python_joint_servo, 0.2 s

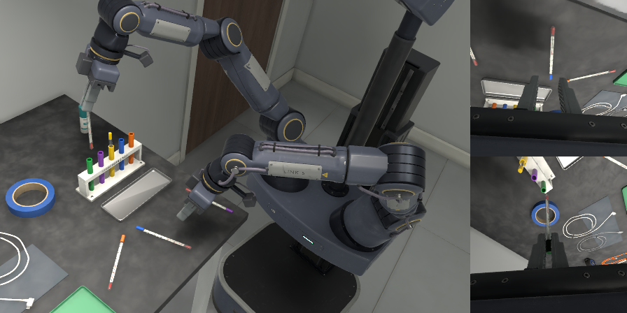R joints 18 31 34 39 -45 93 16, 590 -396 291, 33 -10 -94, 36 93 2, 7. L joints -22 45 26 77 -34 55 -13, 508 -128 118, 23 -33 -92, 92 38 10, 28. Torso joints 356. Camera 1000 325 907, -61 -43 -67, -69 71 17
right.servo_j([0.313, 0.547, 0.593, 0.681, -0.783, 1.629, 0.285])
right.gripper.move(0.007)
left.servo_j([-0.387, 0.784, 0.461, 1.343, -0.586, 0.963, -0.230])
left.gripper.move(0.028)
torso.move(0.356)

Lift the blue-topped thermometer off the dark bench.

right.servo_j([0.368, 0.523, 0.599, 0.804, -0.778, 1.533, 0.304])
right.gripper.move(0.000)
left.servo_j([-0.446, 0.831, 0.385, 1.353, -0.652, 0.934, -0.128])
